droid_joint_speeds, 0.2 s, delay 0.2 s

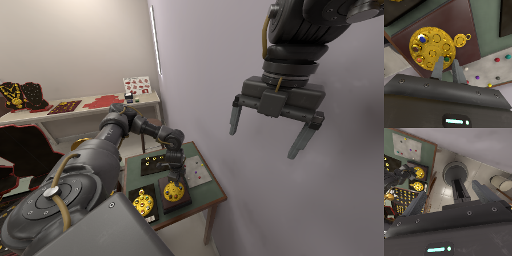R joints 158 -10 -117 90 -39 66 -154, 381 76 538, 0 0 -100, 0 -100 0, 110. L joints 85 57 -114 118 -67 -15 81, 395 376 72, 0 0 -100, 93 38 0, 22. Torso joints 880. Base. Camera 120 56 714, 65 52 -56, 62 -78 0

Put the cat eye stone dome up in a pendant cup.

[0.03, -0.06, -0.06, -0.11, 0.05, 0.10, -0.02, 0.00, 0.05, -0.27, 0.03, -0.91, 0.11, 0.42, -0.03, 0.80, -0.020, 0.000, 0.000, 0.00]
